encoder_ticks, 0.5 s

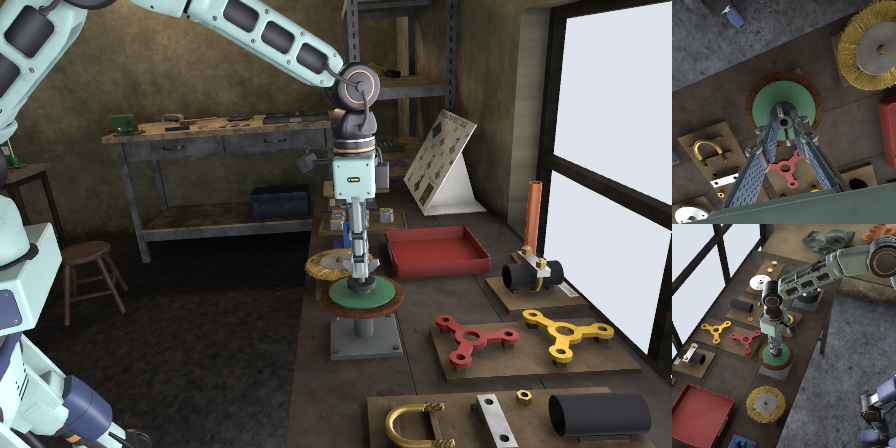R joints 30 45 22 81 -18 57 24, 585 -161 151, 0 0 -100, 47 88 0, 22. Torso joints 389. Base. Camera 304 -790 471, 34 88 -34, 92 -38 -7
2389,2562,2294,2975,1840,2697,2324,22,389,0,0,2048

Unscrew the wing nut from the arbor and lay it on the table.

2391,2555,2297,2970,1843,2707,2312,0,389,0,0,2048
